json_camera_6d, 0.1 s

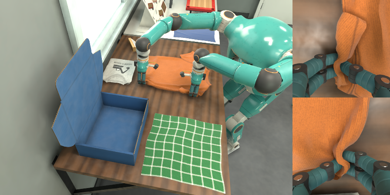R -19 -93 1217, -1 69 72, -19 70 -68, 0, tips 0 -6 141, 12 9 145, -12 9 145. L 248 -26 1155, -2 70 72, 21 -70 69, 0, tips 0 6 140, 12 -11 144, -12 -10 144. Base. Camera 825, 1 -69 -72
{"right": {"position": [-0.019, -0.093, 1.217], "rotation": [0.982, 0.142, -0.123, -0.188, 0.705, -0.684], "gripper": 0.000, "thumb": [0.000, -0.006, 0.141], "index": [0.012, 0.009, 0.145], "middle": [-0.012, 0.009, 0.145]}, "left": {"position": [0.248, -0.026, 1.155], "rotation": [-0.978, -0.164, 0.132, 0.209, -0.697, 0.686], "gripper": 0.000, "thumb": [0.000, 0.006, 0.140], "index": [0.012, -0.011, 0.144], "middle": [-0.012, -0.010, 0.144]}, "base": [0.000, 0.000, 0.000]}

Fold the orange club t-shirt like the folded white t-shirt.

{"right": {"position": [-0.019, -0.092, 1.219], "rotation": [0.982, 0.142, -0.124, -0.188, 0.706, -0.683], "gripper": 0.000, "thumb": [0.000, 0.016, 0.128], "index": [0.012, -0.013, 0.133], "middle": [-0.012, -0.012, 0.134]}, "left": {"position": [0.249, -0.027, 1.159], "rotation": [-0.978, -0.163, 0.132, 0.209, -0.698, 0.685], "gripper": 0.000, "thumb": [0.000, -0.015, 0.127], "index": [0.012, 0.009, 0.135], "middle": [-0.012, 0.008, 0.134]}, "base": [0.000, 0.000, 0.000]}
